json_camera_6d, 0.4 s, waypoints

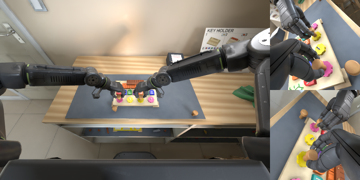R 35 37 593, 1 58 81, -98 -13 11, 21, tips 12 23 104, 20 56 105, 6 56 105, -9 34 51, -18 34 46. L -95 37 593, -1 59 81, -98 17 -14, 21, tips 14 -24 104, 20 -57 105, 5 -57 106, -8 -34 51, -18 -33 46. Base. Head 0 54. Camera 570, 0 -59 -81
{"right": {"position": [0.035, 0.037, 0.593], "rotation": [-0.173, 0.803, -0.571, -0.985, -0.134, 0.110], "gripper": 0.021, "thumb": [0.012, 0.023, 0.104], "index": [0.020, 0.056, 0.105], "middle": [0.006, 0.056, 0.105], "ring": [-0.009, 0.034, 0.051], "little": [-0.018, 0.034, 0.046]}, "left": {"position": [-0.095, 0.037, 0.593], "rotation": [0.216, 0.792, -0.571, -0.976, 0.167, -0.137], "gripper": 0.021, "thumb": [0.014, -0.024, 0.104], "index": [0.020, -0.057, 0.105], "middle": [0.005, -0.057, 0.106], "ring": [-0.008, -0.034, 0.051], "little": [-0.018, -0.033, 0.046]}, "base": [0.000, 0.000, 0.000], "head": [0.001, 0.941]}

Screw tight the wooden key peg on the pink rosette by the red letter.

{"right": {"position": [0.034, 0.038, 0.592], "rotation": [-0.607, 0.644, -0.466, -0.795, -0.483, 0.367], "gripper": 0.006, "thumb": [0.014, 0.036, 0.101], "index": [0.019, 0.050, 0.103], "middle": [0.005, 0.049, 0.103], "ring": [-0.009, 0.034, 0.049], "little": [-0.018, 0.034, 0.044]}, "left": {"position": [-0.095, 0.037, 0.593], "rotation": [-0.272, 0.779, -0.565, -0.962, -0.224, 0.155], "gripper": 0.006, "thumb": [0.014, -0.035, 0.101], "index": [0.020, -0.053, 0.105], "middle": [0.005, -0.048, 0.103], "ring": [-0.008, -0.035, 0.047], "little": [-0.018, -0.034, 0.044]}, "base": [0.000, 0.000, -0.001], "head": [0.002, 0.941]}
